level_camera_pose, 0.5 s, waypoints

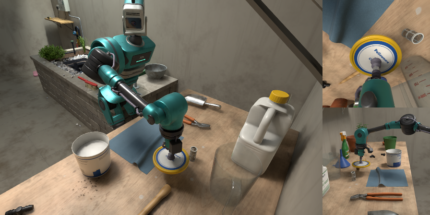R 49 434 380, 7 100 -6, 93 -4 36, 0. Camera 505, 2 54 84, 100 -4 0
R512608345507600494593496536000

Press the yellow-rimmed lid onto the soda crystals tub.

R483588347505600495593497537000
